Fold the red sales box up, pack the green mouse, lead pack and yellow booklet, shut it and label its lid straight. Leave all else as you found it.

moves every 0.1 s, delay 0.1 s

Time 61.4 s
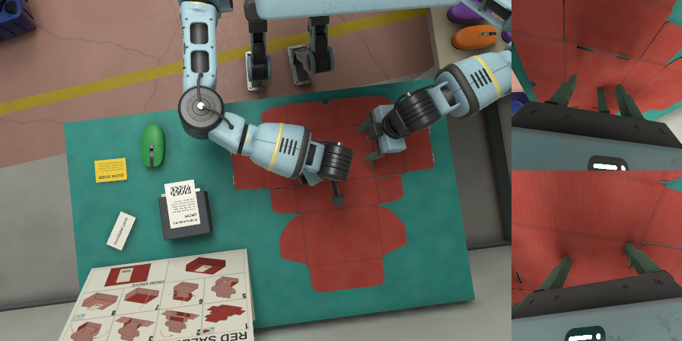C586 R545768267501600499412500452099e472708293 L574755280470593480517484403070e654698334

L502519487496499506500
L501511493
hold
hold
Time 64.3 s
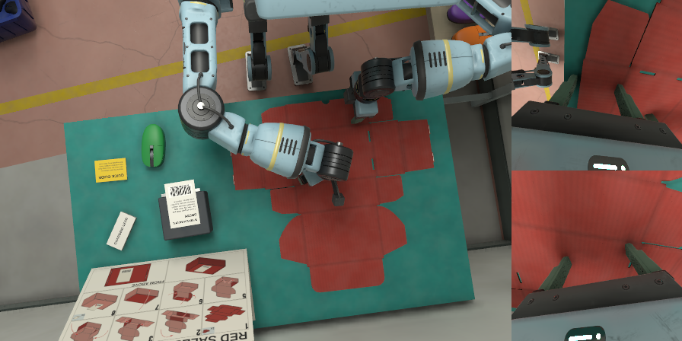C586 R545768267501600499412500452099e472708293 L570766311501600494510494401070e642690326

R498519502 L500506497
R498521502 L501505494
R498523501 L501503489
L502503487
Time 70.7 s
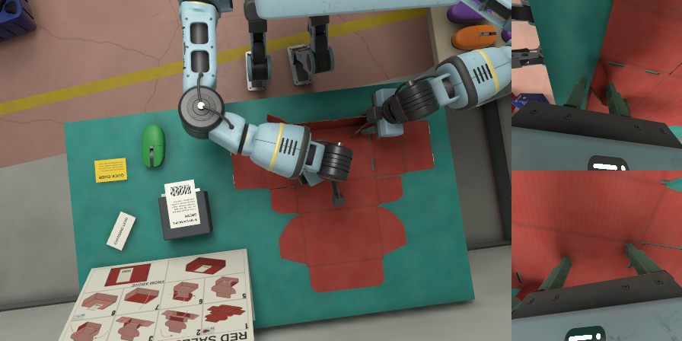C586 R545768267501600499412500452099e472708293 L573756298474597497510500401023e655697335

hold
hold
hold
L501501498500500500490
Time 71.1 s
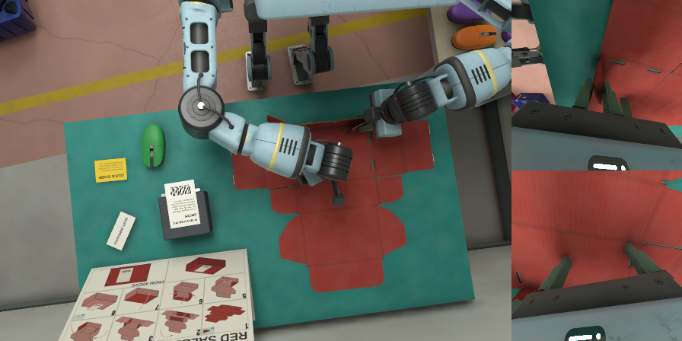C586 R545768267501600499412500452099e472708293 L573757298474597497510500401021e655698334

hold
L500501497
hold
hold
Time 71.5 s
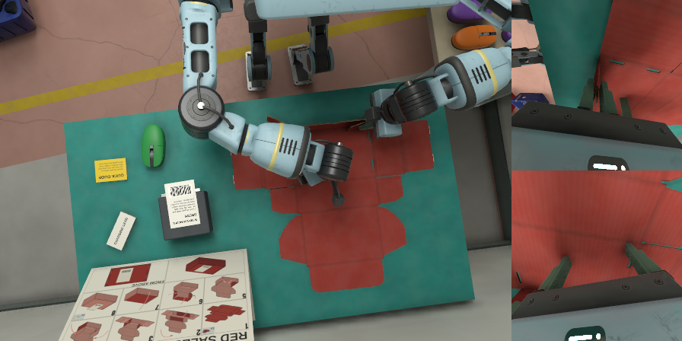C586 R545768267501600499412500452099e472708293 L573756298474597497511500401012e655698334

hold
hold
L502495497501500499514
L503487496501501499534
L507477493500503498500
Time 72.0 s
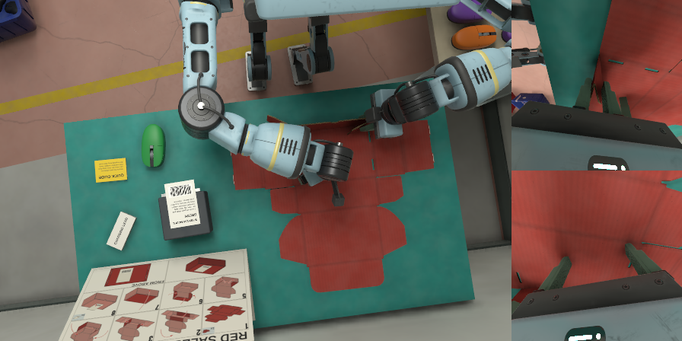C586 R545768267501600499412500452099e472708293 L574754297475597498510500401034e654697335

L511472490499505497516
L513477487498511497500
L513486485497516497506
L513495484497518496500e497497498
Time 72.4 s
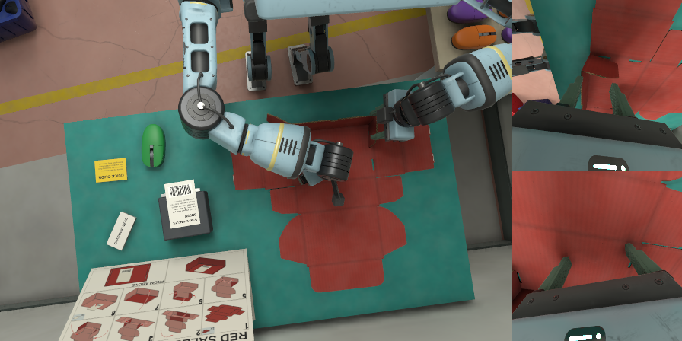C586 R545768267501600499412500452099e472708293 L579743293478598498494497400056e654694335

L512500482497519496507
L511502481497519497500
L510503481497519497505
L509502481497519497500
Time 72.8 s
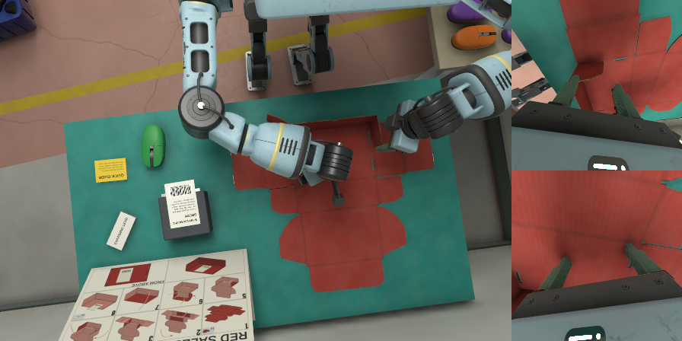C586 R545768267501600499412500452099e472708293 L584743286483598498466493406068e653695333

L509502481497519497506
L510503481497519498500
L509504481498519498500
L509503480498519498500
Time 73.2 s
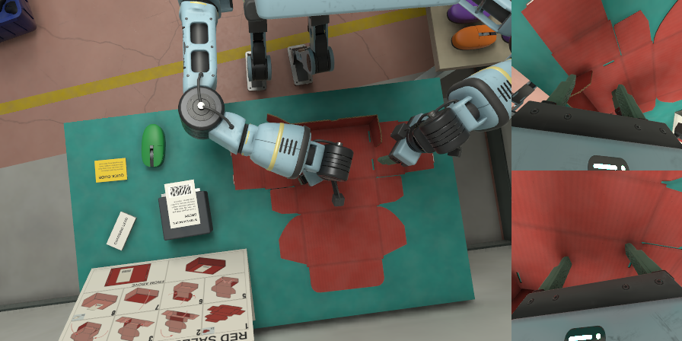C586 R545768267501600499412500452099e472708293 L588744278485599499440490420074e650697331

L508503479498519498500
L508504479498519498500e492501493
L508505480498519497500e491499493
L508506479498519497500
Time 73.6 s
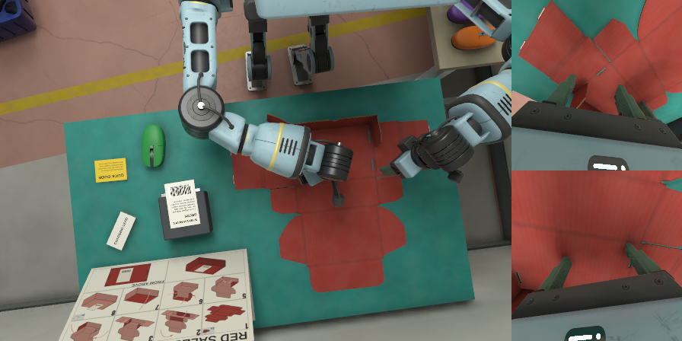C586 R545768267501600499412500452099e472708293 L591744270488599499420490441074e647697328

L508509479498519498496
L508511478498519498500
L508514478499520498500
L508518478499520498500
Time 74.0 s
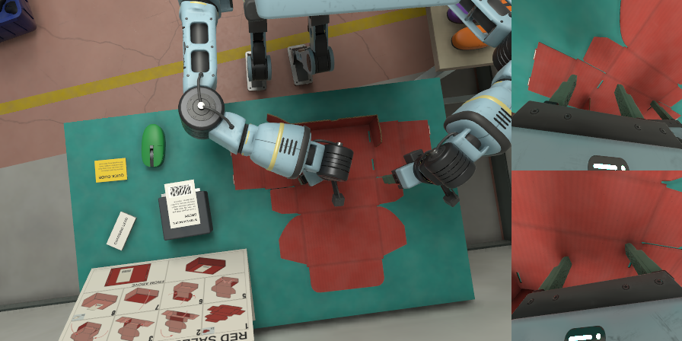C586 R545768267501600499412500452099e472708293 L594748261491600499406491467070e643700324

L508523479499518498500
L506535484499514499500
L504545489499510499500
L502538493
